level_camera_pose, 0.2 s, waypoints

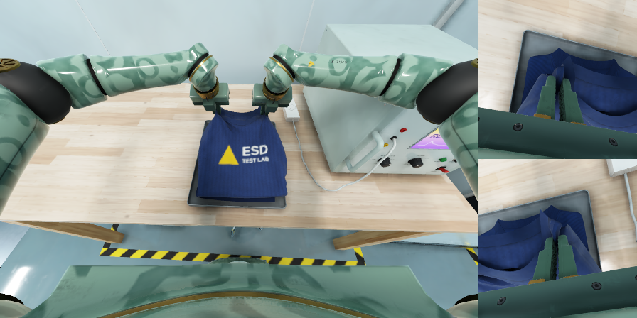R 93 373 464, -5 91 41, 100 6 -1, 5. L -80 374 472, 6 91 40, 100 -5 -5, 7. Base. Head 0 56. Camera 535, 0 82 57, 100 0 0
R523593366495591541600506499005 L480594368506591540600495495007 B500500500 E500500

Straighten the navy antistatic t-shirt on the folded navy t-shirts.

R523598369495592539600505499005 L480598371506592539600495495006
